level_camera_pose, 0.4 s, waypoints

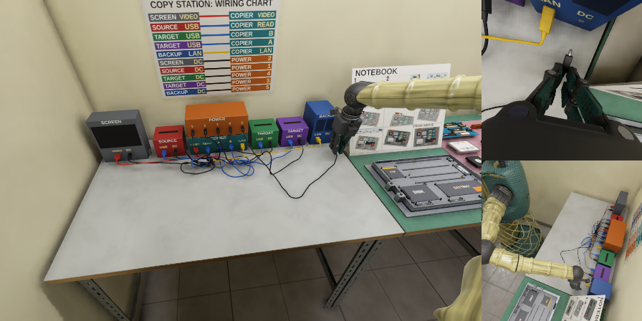R 384 564 754, -2 99 10, 99 0 14, 11. Base. Head -18 40. Camera 1412, 0 64 77, 100 0 0
R596641438498599510599500514011 B500500500 E500500

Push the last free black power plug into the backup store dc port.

R596641439498599511599500514005
